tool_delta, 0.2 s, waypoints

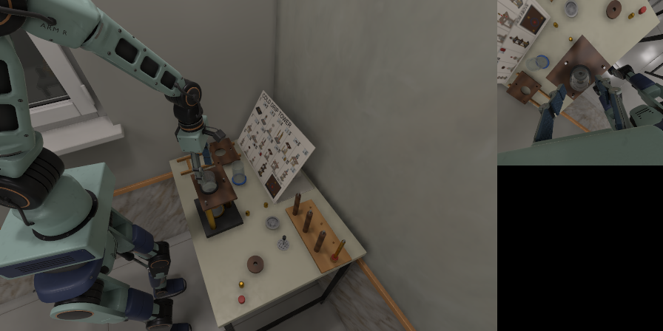R -167 596 524, 1 100 0, -13 0 -99, 70. Base. Camera 874, -3 74 67, 100 4 0

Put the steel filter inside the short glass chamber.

R514505493500499503500 B500500500
